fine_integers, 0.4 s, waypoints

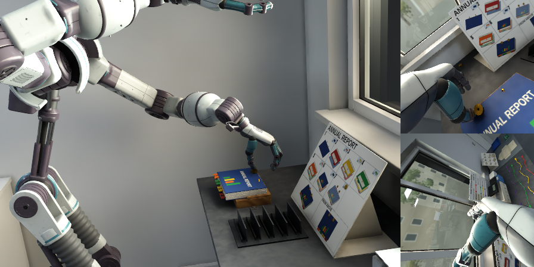R 624 -440 738, 95 30 -1, 27 -87 -41, 119, tips 21 -14 152, 30 130 154, 6 130 155. L 722 50 82, 0 0 -100, -99 16 0, 53, tips 19 -19 153, 34 -92 154, 9 -92 155. Base. Camera 396 -1630 740, 5 96 -28, 99 -9 -10
62440,-43954,73843,-19281,1119,-17937,11900,2131,-1361,15190,2994,12956,15361,575,13024,15452,72152,5016,8239,-20316,23924,-46,5253,1856,-1935,15313,3382,-9224,15448,856,-9232,15483,0,0,0

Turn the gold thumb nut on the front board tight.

62543,-44039,73755,-19288,1129,-17925,11900,2124,-1353,15192,2996,12954,15362,572,13023,15453,72817,1024,8269,-20326,23912,-69,4739,2100,-2440,15290,3378,-9153,15439,855,-9227,15487,8,-3,-3
